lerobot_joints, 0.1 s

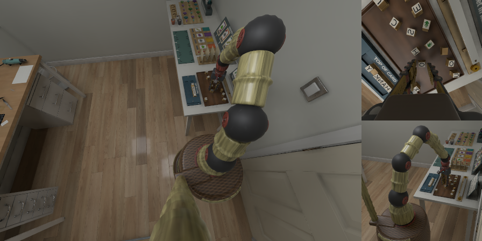R joints 24 20 34 89 0 37 12, 553 -228 59, 1 0 -100, -58 -81 0, 31. Torso joints 203. Base. Camera 32 175 869, 36 -9 -93, -25 -97 0
{"j1.pos": 23.6, "j2.pos": 20.0, "j3.pos": 33.5, "j4.pos": 89.3, "j5.pos": -0.1, "j6.pos": 36.5, "j7.pos": 11.9, "grip.pos": 24, "t1.pos": 203.3, "forward.pos": 0.0, "left.pos": 0.0, "turn_left.pos": 0.0}

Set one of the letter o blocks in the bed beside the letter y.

{"j1.pos": 23.6, "j2.pos": 21.3, "j3.pos": 34.1, "j4.pos": 88.7, "j5.pos": -0.2, "j6.pos": 35.3, "j7.pos": 11.9, "grip.pos": 24, "t1.pos": 203.3, "forward.pos": 0.1, "left.pos": 0.0, "turn_left.pos": 0.0}
